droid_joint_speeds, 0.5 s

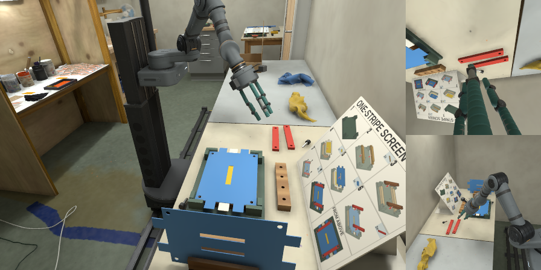R joints -11 58 38 111 118 13 -8, 610 -324 119, 52 -32 -79, -19 86 -47, 49. Torso joints 772. Base. Camera 586 -1234 572, -22 83 -52, 97 22 -7

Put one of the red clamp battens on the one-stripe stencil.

[-1.00, 0.34, 0.68, -1.23, -0.12, -1.36, 0.92, 0.62, -0.002, 0.000, 0.000, 0.000]
